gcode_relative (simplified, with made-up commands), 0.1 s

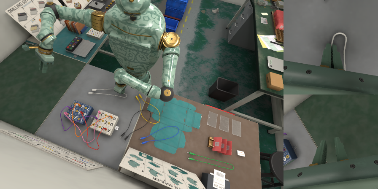R 497 -439 190, 57 -23 -79, -38 -93 0, 21. L 372 31 19, 0 0 -100, 98 -18 0, 2. Base. Camera 761 273 875, -44 -11 -89, -36 93 6

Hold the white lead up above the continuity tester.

T2 G91 G1 X4.4 Y-7.9 Z11.5 A0.2 B-2.0 C-3.3 S0.0
